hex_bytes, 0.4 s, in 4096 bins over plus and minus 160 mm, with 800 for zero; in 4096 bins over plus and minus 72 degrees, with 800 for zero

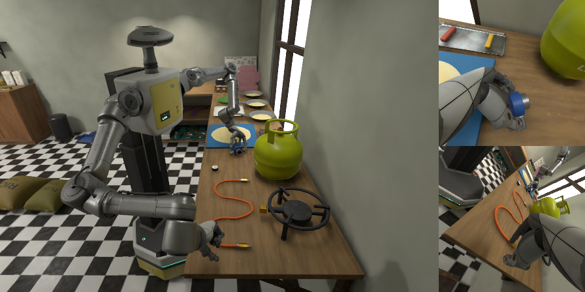R -27 642 458, 40 91 -4, 11 0 99, 17, tips 15 27 134, 16 74 136, 7 47 80, -11 44 71. L 100 692 1212, -14 73 -67, -89 -39 -24, 68, tips 12 -9 134, 26 -92 135, 7 -93 135, -11 -43 72. Base. Camera 732, -1 49 87, 100 3 0

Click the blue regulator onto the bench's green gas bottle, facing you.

8027FC802800800800D608008008008008008008008008008008008007F780983581D80D7EC7E580A7CF80080084B8007FF846801800800800800800800
